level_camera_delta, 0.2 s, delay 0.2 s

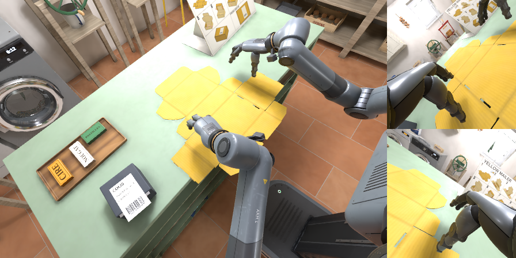R 152 565 593, -18 98 3, -71 -15 69, 93, tips 17 -9 123, 28 99 125, 6 102 125, -18 102 121. L -2 571 291, -14 98 16, 48 20 -85, 88, tips 17 7 123, 28 -96 126, 6 -99 124, -17 -98 121. Base. Camera 646, -7 87 48, 100 8 0

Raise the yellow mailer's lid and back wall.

R495492516466501510495t500504500i500500499m500497500r500497500 L531506510495533510495t501498500i500499498m500504500r500503500 B500500500
